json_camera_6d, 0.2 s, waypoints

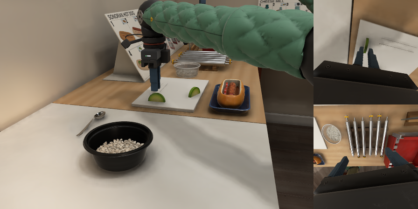R 210 -451 1226, 3 92 38, 9 -38 92, 110. L -3 -58 826, 3 93 38, 29 -37 88, 14. Camera 323, -3 -92 -38
{"right": {"position": [0.210, -0.451, 1.226], "rotation": [-0.995, -0.004, 0.100, 0.094, -0.381, 0.920], "gripper": 0.110}, "left": {"position": [-0.003, -0.058, 0.826], "rotation": [-0.955, -0.080, 0.284, 0.293, -0.371, 0.881], "gripper": 0.014}}

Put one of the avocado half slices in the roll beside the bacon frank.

{"right": {"position": [0.210, -0.451, 1.226], "rotation": [-0.995, -0.004, 0.099, 0.093, -0.380, 0.920], "gripper": 0.110}, "left": {"position": [-0.002, -0.043, 0.831], "rotation": [-0.957, -0.078, 0.281, 0.289, -0.370, 0.883], "gripper": 0.014}}
